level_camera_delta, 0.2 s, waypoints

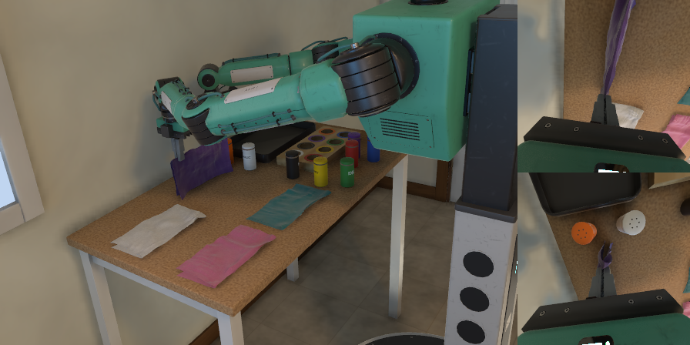R -187 657 1659, 0 100 0, 81 0 -59, 2. L -292 651 1526, 0 100 -1, 81 0 -58, 2. Base. Camera 779, -3 43 90, 100 8 0

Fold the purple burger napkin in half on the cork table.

R488489508499502500501 L489488507500500500501 B500500500
